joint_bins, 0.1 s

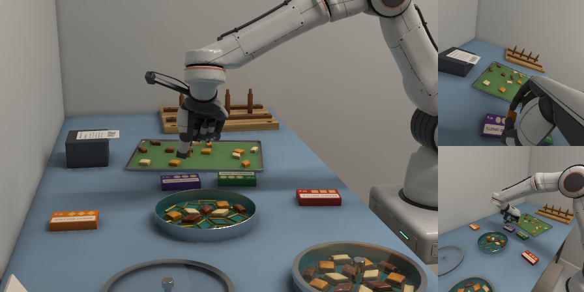R joints -2 24 93 -69 86 106, 657 -135 81, 20 -10 -97, -29 -95 4, 9, tips 24 44 155, 26 85 157, 9 63 92, -15 60 81, -31 59 74. Torso joints 377. Base. Camera 777 1225 526, -14 -94 -30, -99 15 0

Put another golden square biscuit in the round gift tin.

120 130 125 127 138 130 0 128 128 128 128 128 128 128 128 128 128 128 128 128 128 128 128 128 128 128
